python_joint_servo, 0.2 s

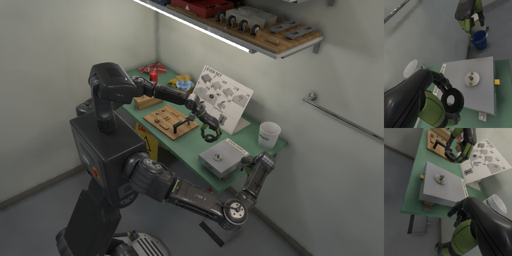R joints 56 52 -52 80 95 -68 -48, 538 -281 121, 1 0 -100, 44 90 1, 40, tips 15 9 125, 15 85 125, 6 44 74, -10 40 66, -21 39 59. L joints 87 24 -96 81 85 -45 8, 566 -6 156, 0 -3 -100, -61 79 -2, 50, tips 15 -12 125, 24 -77 125, 6 -77 125, -10 -43 56, -22 -42 51. Torso joints 464. Base. Camera -289 -797 1147, 52 58 -63, 76 -65 4
right.servo_j([0.980, 0.915, -0.916, 1.390, 1.664, -1.195, -0.843])
right.gripper.move(0.040)
right.move_thumb(0.015, 0.009, 0.125)
right.move_index(0.015, 0.085, 0.125)
right.move_middle(0.006, 0.044, 0.074)
right.move_ring(-0.010, 0.040, 0.066)
right.move_little(-0.021, 0.039, 0.059)
left.servo_j([1.523, 0.410, -1.671, 1.413, 1.482, -0.778, 0.134])
left.gripper.move(0.050)
left.move_thumb(0.015, -0.012, 0.125)
left.move_index(0.024, -0.077, 0.125)
left.move_middle(0.006, -0.077, 0.125)
left.move_ring(-0.010, -0.043, 0.056)
left.move_little(-0.022, -0.042, 0.051)
torso.move(0.464)
base.move(0.000, 0.000, 0.000)

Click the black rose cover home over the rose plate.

right.servo_j([0.974, 0.913, -0.917, 1.386, 1.663, -1.189, -0.848])
right.gripper.move(0.041)
right.move_thumb(0.015, 0.008, 0.125)
left.servo_j([1.495, 0.285, -1.652, 1.329, 1.535, -0.783, 0.020])
left.gripper.move(0.035)
left.move_thumb(0.016, -0.032, 0.122)
left.move_index(0.023, -0.067, 0.123)
left.move_middle(0.006, -0.068, 0.123)
left.move_ring(-0.010, -0.042, 0.056)
left.move_little(-0.021, -0.042, 0.051)
torso.move(0.468)
